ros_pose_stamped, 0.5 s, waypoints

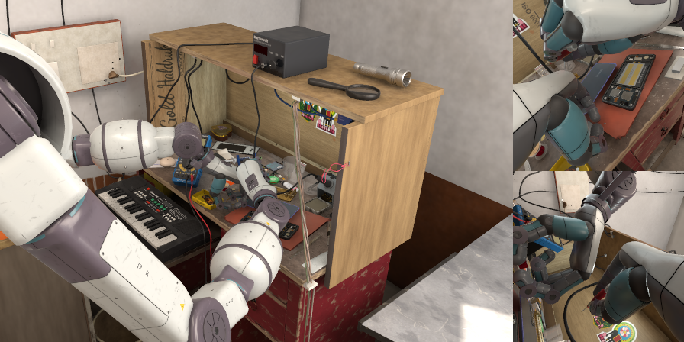R 799 123 889, 83 49 -28, -18 70 69, 0, tips 21 43 153, 24 69 155, 9 56 79. L 720 159 774, -4 -12 -99, -93 37 -1, 0, tips 25 -45 134, 27 -71 136, 8 -54 93. Base. Camera -74 -853 1592, 58 66 -47, 76 -65 3
right_pose: {position: {x: 0.7988, y: 0.1232, z: 0.8886}, orientation: {x: 0.106, y: 0.794, z: 0.370, w: 0.471}}
right_gripper: {position: 0.0000}
right_thumb: {thumb_x: 0.0212, thumb_y: 0.0426, thumb_z: 0.1531}
right_index: {index_x: 0.0244, index_y: 0.0695, index_z: 0.1547}
right_middle: {middle_x: 0.0088, middle_y: 0.0557, middle_z: 0.0787}
left_pose: {position: {x: 0.7204, y: 0.1588, z: 0.7736}, orientation: {x: 0.561, y: -0.826, z: 0.040, w: 0.048}}
left_gripper: {position: 0.0000}
left_thumb: {thumb_x: 0.0245, thumb_y: -0.0453, thumb_z: 0.1337}
left_index: {index_x: 0.0273, index_y: -0.0711, index_z: 0.1357}
left_middle: {middle_x: 0.0084, middle_y: -0.0543, middle_z: 0.0931}
base: {forward: 0.0000, left: 0.0000, turn_left: 0.000}

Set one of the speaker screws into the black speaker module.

right_pose: {position: {x: 0.7987, y: 0.1231, z: 0.8885}, orientation: {x: 0.106, y: 0.794, z: 0.370, w: 0.471}}
right_thumb: {thumb_x: 0.0227, thumb_y: 0.0513, thumb_z: 0.1509}
right_index: {index_x: 0.0254, index_y: 0.0612, index_z: 0.1518}
left_pose: {position: {x: 0.7169, y: 0.1483, z: 0.7710}, orientation: {x: 0.561, y: -0.826, z: 0.040, w: 0.048}}
left_thumb: {thumb_x: 0.0246, thumb_y: -0.0452, thumb_z: 0.1337}
left_index: {index_x: 0.0272, index_y: -0.0713, index_z: 0.1358}
left_middle: {middle_x: 0.0084, middle_y: -0.0549, middle_z: 0.0926}
base: {forward: 0.0001, left: -0.0001, turn_left: 0.000}
